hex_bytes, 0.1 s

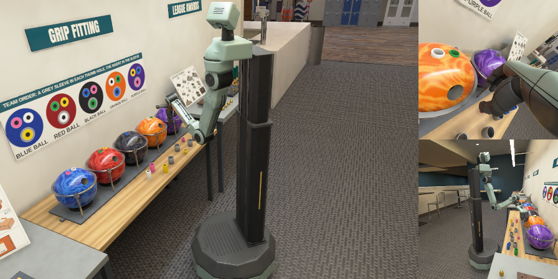R -312 908 1979, -4 100 8, -14 -9 99, 39, tips 20 27 149, 31 85 150, 9 85 150, -13 48 80. Base. Camera 1100, -2 48 88, 100 4 0

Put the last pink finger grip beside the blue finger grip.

72B7F18BF8207FC7E5A87800800800800800800800800800800800800800800800
